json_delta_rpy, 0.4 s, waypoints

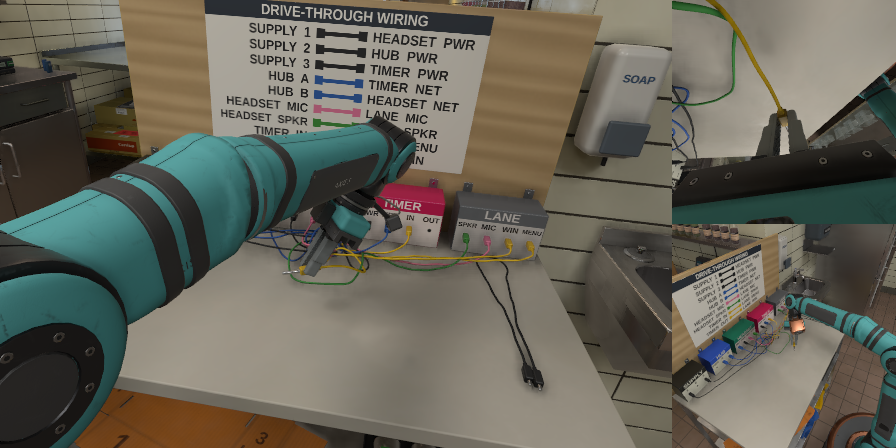R 580 -282 96, -11 48 -87, -98 -22 0, 12. Base. Camera -28 -227 490, 88 -14 -46, -12 -99 6

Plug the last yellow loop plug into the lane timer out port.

{"arm": {"position": {"x": 12.8, "y": -73.5, "z": 36.1}, "rotation": {"roll": 0.3, "pitch": -0.2, "yaw": -29.7}, "grip": 0.00}, "base": {"forward": 0.1, "left": -0.1, "turn_left": 0.0}}
